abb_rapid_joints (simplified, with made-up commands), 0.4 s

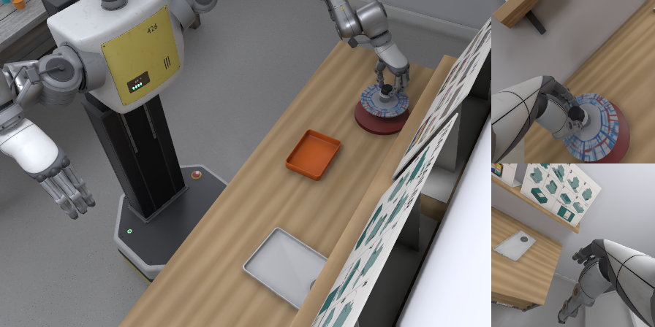R joints 59 116 -29 110 -71 77 -157, 443 -409 496, 0 0 -100, 100 0 0, 104, tips 9 -10 133, 25 112 135, 7 113 135, -11 113 131. L joints 31 95 -55 110 62 -33 40, 576 544 125, -1 0 -100, -100 5 1, 25, tips 15 -31 134, 26 -73 136, 6 -71 135, -11 -66 131. Torso joints 729. Base. Camera 1070 -523 1187, -46 41 -78, 73 68 -7
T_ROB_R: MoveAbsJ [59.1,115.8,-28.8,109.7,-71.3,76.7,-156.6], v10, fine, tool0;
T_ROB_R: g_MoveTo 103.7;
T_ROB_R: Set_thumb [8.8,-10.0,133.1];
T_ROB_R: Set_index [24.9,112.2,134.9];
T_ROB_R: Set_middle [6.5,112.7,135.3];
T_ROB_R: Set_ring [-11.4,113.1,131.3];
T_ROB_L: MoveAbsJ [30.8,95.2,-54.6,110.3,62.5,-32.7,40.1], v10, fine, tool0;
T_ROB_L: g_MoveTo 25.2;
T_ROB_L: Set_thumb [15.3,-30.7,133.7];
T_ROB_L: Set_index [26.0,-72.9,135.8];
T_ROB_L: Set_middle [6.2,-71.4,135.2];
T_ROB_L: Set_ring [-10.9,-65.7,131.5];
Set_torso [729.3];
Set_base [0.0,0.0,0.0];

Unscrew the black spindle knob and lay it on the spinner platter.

T_ROB_R: MoveAbsJ [59.1,115.7,-28.8,109.6,-71.5,76.8,-156.6], v10, fine, tool0;
T_ROB_L: MoveAbsJ [29.3,87.5,-49.4,114.9,41.3,-65.6,89.9], v80, fine, tool0;
T_ROB_L: g_MoveTo 10.3;
T_ROB_L: Set_thumb [15.3,-48.6,127.7];
T_ROB_L: Set_index [23.0,-57.8,131.7];
T_ROB_L: Set_middle [6.2,-65.2,133.2];
T_ROB_L: Set_ring [-11.0,-65.6,131.5];
Set_base [0.1,-0.1,0.0];
